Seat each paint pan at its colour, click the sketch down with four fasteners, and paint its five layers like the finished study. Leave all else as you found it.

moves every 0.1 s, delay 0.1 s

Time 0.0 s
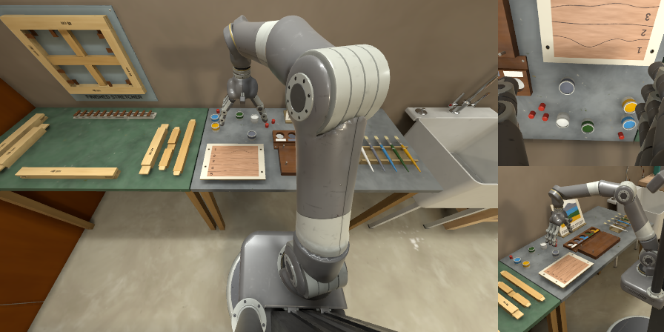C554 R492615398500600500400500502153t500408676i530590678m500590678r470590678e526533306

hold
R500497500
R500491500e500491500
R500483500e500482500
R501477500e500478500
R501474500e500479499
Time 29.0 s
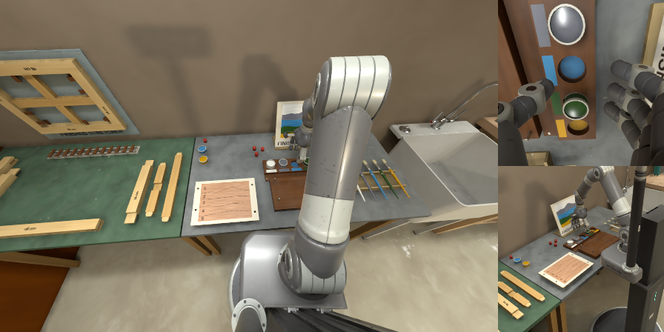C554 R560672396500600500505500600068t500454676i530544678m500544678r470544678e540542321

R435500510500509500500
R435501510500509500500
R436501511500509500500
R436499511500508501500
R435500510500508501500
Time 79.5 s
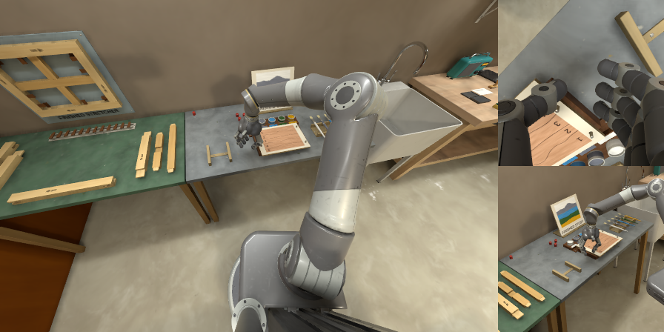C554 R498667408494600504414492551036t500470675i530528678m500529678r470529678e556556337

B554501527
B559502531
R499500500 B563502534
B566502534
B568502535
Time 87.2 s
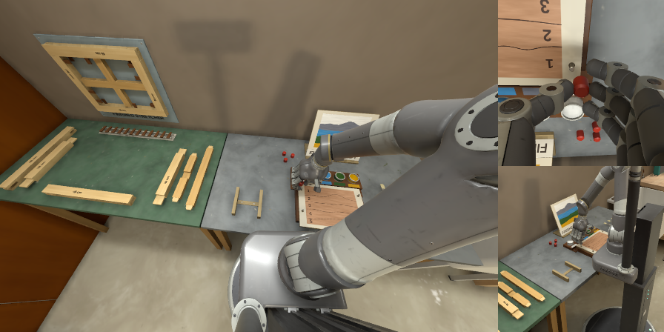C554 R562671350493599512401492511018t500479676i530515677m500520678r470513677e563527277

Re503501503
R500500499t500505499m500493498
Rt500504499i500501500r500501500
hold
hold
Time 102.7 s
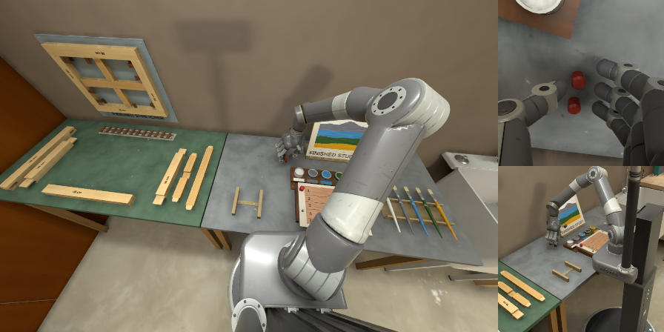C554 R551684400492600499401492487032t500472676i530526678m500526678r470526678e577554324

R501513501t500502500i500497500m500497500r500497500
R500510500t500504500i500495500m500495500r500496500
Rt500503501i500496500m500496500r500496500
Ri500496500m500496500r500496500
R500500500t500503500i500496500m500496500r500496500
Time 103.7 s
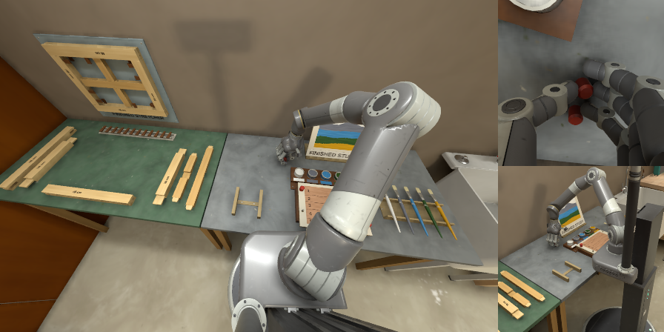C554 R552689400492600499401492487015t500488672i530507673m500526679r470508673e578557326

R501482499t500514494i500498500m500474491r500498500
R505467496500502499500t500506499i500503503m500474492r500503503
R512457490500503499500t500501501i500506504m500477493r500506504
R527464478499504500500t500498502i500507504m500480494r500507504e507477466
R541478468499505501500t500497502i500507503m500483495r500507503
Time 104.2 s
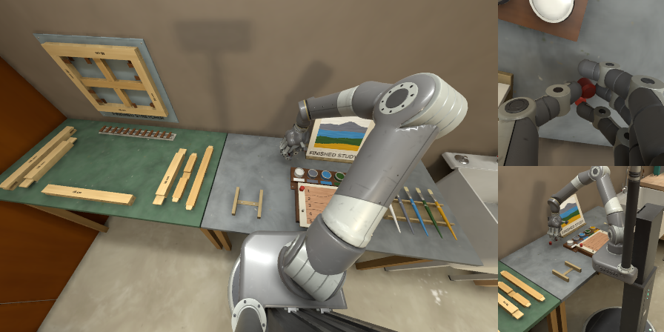C554 R556673397493600500401493490016t500488673i530506674m500527680r470506674e576550319

R549491463500505501500t500498501i500506502m500486496r500506502
R550498461500504500500t500499500i500505501m500489496r500505501
R550500461499504500500t500500499i500504501m500492497r500505501
R550500461499504500500i500504501m500493498
R550500461499504500500t500501500m500495499
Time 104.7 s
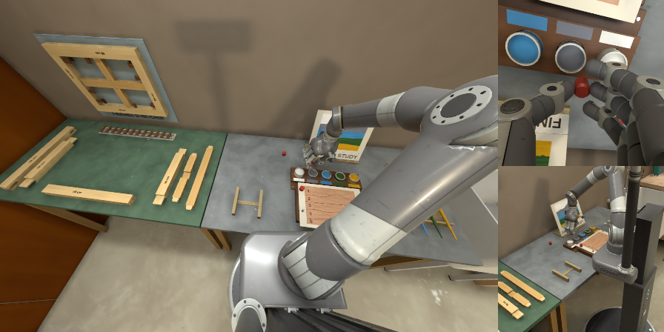C554 R582670376492600501400492499018t500479676i530514677m500521678r470515677e582541299

R550500461499504500500t500504499i500501500m500492498r500500501
R550500462499504500500t500508497i500497499m500491497r500498499
R550500462500504499500t500511496i500496499m500490497r500496499
R550500461500504499500t500510497i500497499r500497499
R548500461499504500500t500508498
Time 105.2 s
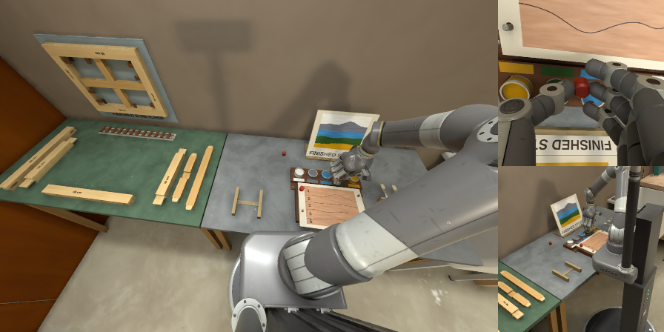C554 R607670357492600501400492505017t500480675i530514677m500520679r470514677e586538284

R545501465499504500500t500505498m500491497r500501500
R539502471500504500500t500503499i500502501m500492497e511505484
R525507481t500502499r500503501e511506490
R511511491499501499500t500501500i500503501m500493498e509506498
R503508498499501499500m500494498e505503502
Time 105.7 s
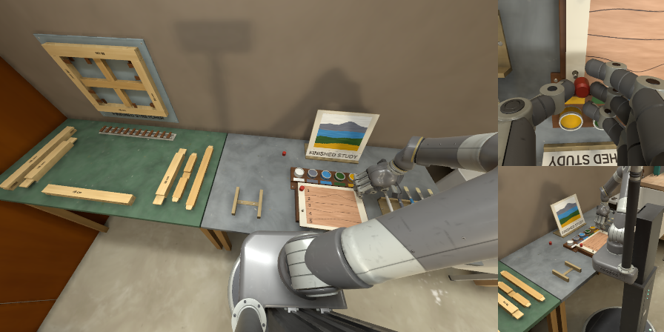C554 R629672340492600502401491512018t500480676i530514677m500521679r470514677e592540275

R500503500m500493497
Rt500503499
Rm500494498
hold
R500500500499500498500t500505498m500494498
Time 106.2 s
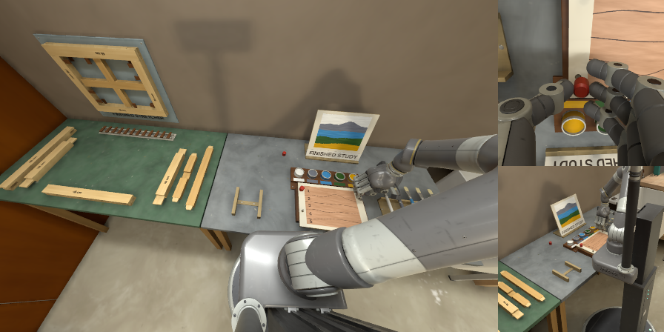C554 R630673339492600501401492513018t500479676i530515677m500520678r470515677e594541275

R500502500498500497500
R499503501497500495500i500499500m500493498
R500504500496500494500m500492498r500499500
R500506500t500506498
R500507500t500505499m500494498
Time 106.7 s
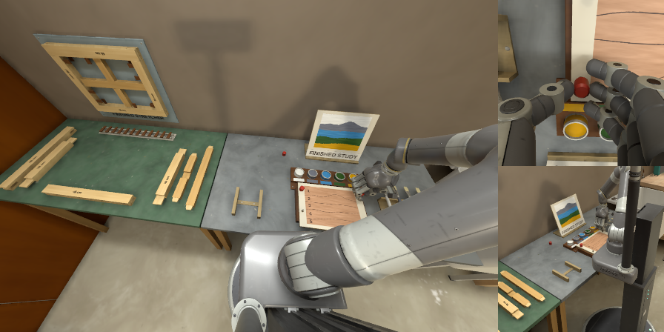C554 R630675339500600496401500513018t500479676i530515677m500520679r470515677e592540279

R501508499t500501500m500498499
R500507500t500499500i500501500m500501500r500502500
Rt500497500i500503500m500502500r500503500
Rt500496500i500505500m500503500r500505500
R500495499503500504500t500496500i500505500m500504500r500505500
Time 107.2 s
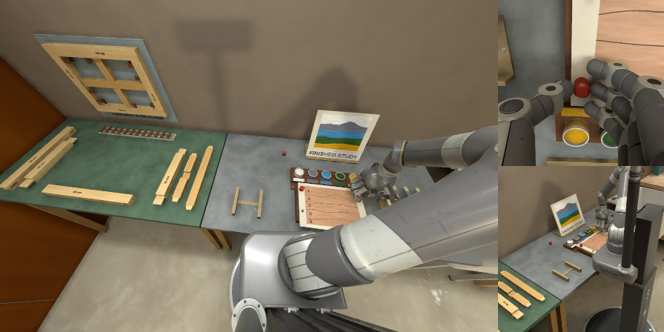C554 R630678339500600496401500513022t500478676i530516677m500522679r470517677e593541280

R502491499505500507500t500505500i500497501m500494499r500497501
R507489498504500506500t500506500i500497501r500497501
R509491499
R506495500t500506500i500495500m500495500r500495500
Rt500506500i500495500m500495500r500495500
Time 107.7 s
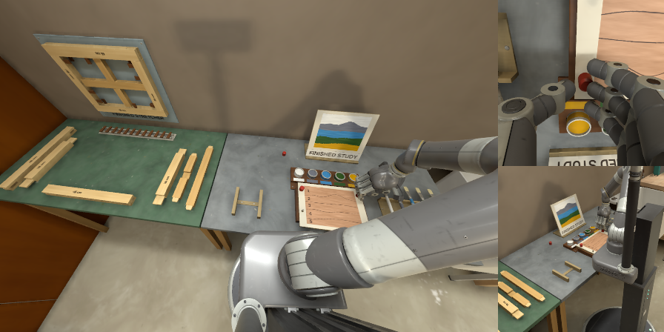C554 R632674339492600501401492513014t500481676i530516678m500518678r470516678e595542275

R500502499t500506500i500494500m500495500r500495500
R500505500t500506500i500494500m500495500r500494500
R500506500t500506500m500495500r500495500
R500508500r500496500
R501511500m500497501
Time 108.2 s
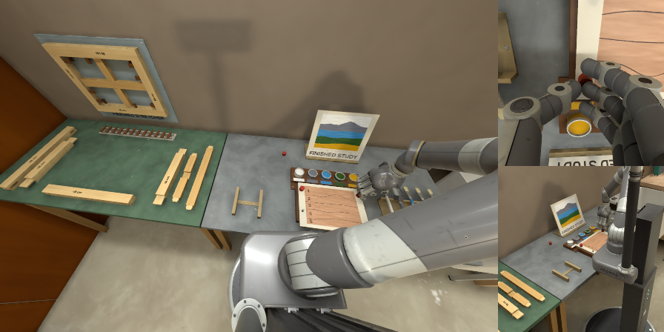C554 R633674339492600501401492513000t500489676i530508678m500511677r470508678e596542275

R502512500m500497501
R502512500
hold
R503512500t500502499i500499500m500503502
Rt500504498i500498499m500502501r500498499
hold
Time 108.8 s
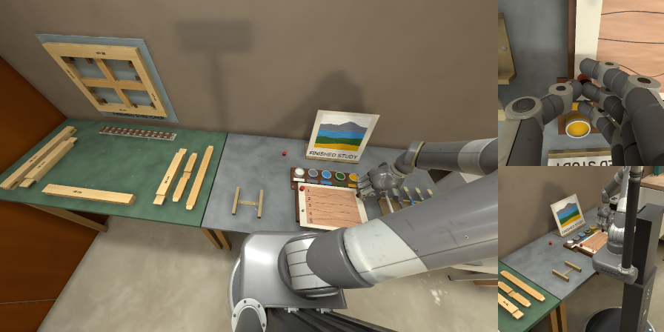C554 R633675339492600501401491513000t500490676i530507678m500511676r470507678e597543276

R502510500
R502503500t500497500i500505500m500504503r500505500
R501495500t500486501i500515501m500511503r500515501
R501491500t500479500i500522500m500515502r500522500
R499489500t500481500i500518500m500513501
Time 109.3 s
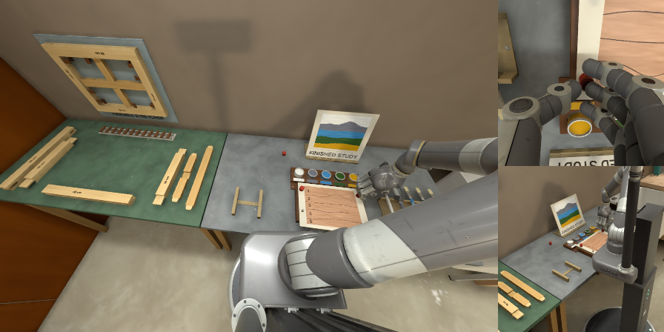C554 R633674339492600501401492513009t500485676i530514678m500518678r470513678e595542275

R499490500i500511500r500511500
R500492500
R501495500t500497500
hold
Rr500501500
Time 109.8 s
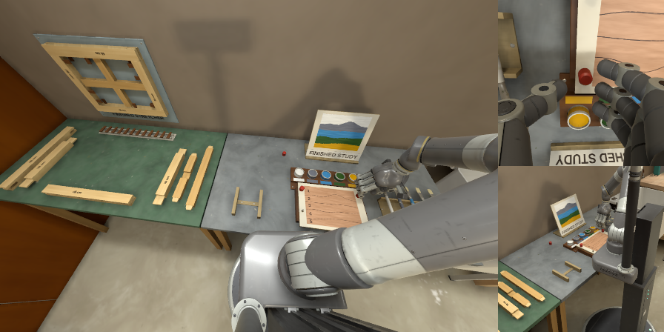C554 R633670339492600501401492513036t500469676i530528678m500528678r470528678e593540274

R500500500
B499500500
B490500500
B475500500
B461500500
B455500500
B459500500
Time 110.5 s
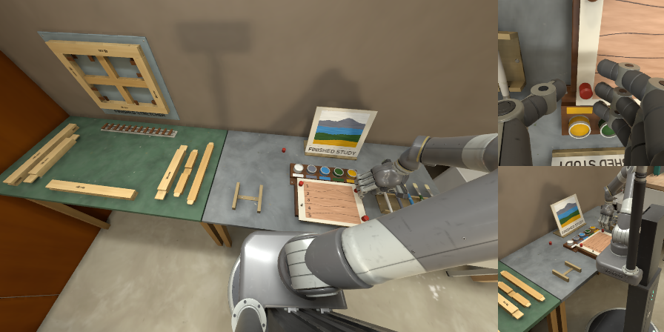C554 R633670339492600501401492513036t500469676i530528678m500528678r470529678e593540274

B471500500
B487500500
hold
hold
hold
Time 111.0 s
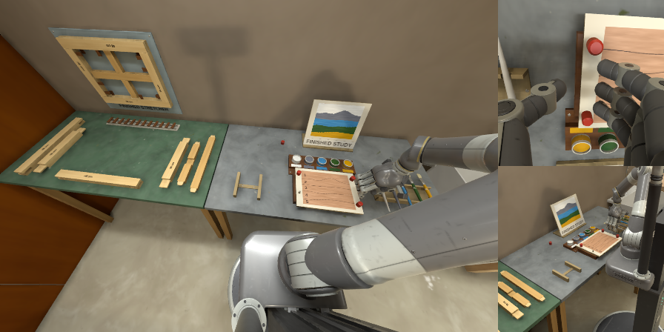C554 R633670339492600501401492513036t500469676i530528678m500528678r470529678e593540274

hold
hold
hold
R494500506
R487500514
